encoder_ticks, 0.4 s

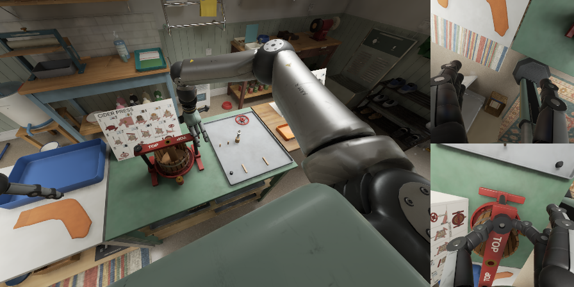R joints 100 18 -113 74 -72 14 -48, 632 -119 1046, 0 0 -100, -97 -25 0, 26, tips 0 -23 145, 23 79 145, 0 21 146, -23 80 144. L joints -19 135 25 129 -74 28 -107, 406 389 1217, -6 20 -98, 24 -95 -21, 126, tips 0 76 145, 23 -74 147, 0 -74 147, -23 -74 147. Torso joints 874. Base. Head -24 52. Camera 141 -14 1594, 55 -26 -79, -41 -91 2
3182,2256,759,2895,1230,2202,1506,26,0,-23,145,23,79,145,0,21,146,-23,80,144,1835,3587,2332,3515,1211,2362,825,126,0,76,145,23,-74,147,0,-74,147,-23,-74,147,874,0,0,2048,1775,2639

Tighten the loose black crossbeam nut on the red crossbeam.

3186,2258,755,2904,1234,2204,2081,11,0,8,129,23,78,145,0,-24,118,-23,77,146,1837,3587,2332,3516,1210,2362,825,126,0,76,145,23,-74,147,0,-74,147,-23,-74,147,874,0,0,2048,1776,2639
